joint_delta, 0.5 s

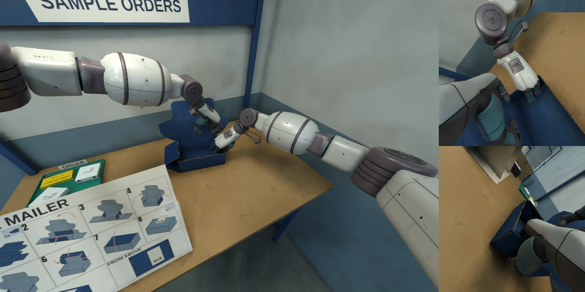R joints 99 29 -80 79 104 -57 -79, 816 21 29, 31 13 -94, -35 94 1, 3, tips 22 50 151, 31 74 154, 6 74 152. L joints 135 34 -118 89 98 -46 -17, 833 103 139, 12 29 -95, -42 88 22, 27, tips 24 -25 134, 24 -91 135, 9 -54 93. Torso joints 424. Base. Head 3 40. Camera 225 5 567, 77 4 -64, 5 -100 0

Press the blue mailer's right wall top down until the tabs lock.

R498500499498499500498497t505521491i499481493m501491495 L512443480453515425486500t500500499i500499500m499500501 T501 B500500500
